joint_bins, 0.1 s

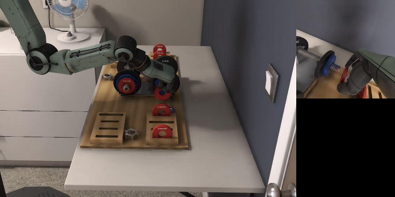R joints 49 16 94 26 -75 -10, 557 -362 98, 21 23 -95, 84 -54 6, 41, tips 19 14 149, 20 95 150, 8 53 76, -13 51 68. Torso joints 787. Base. Camera -144 -1385 738, 46 75 -48, 85 -52 1

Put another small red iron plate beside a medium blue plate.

126 130 125 127 129 129 57 128 128 128 128 128 128 128 128 128 128 128 128 128 128 128 128
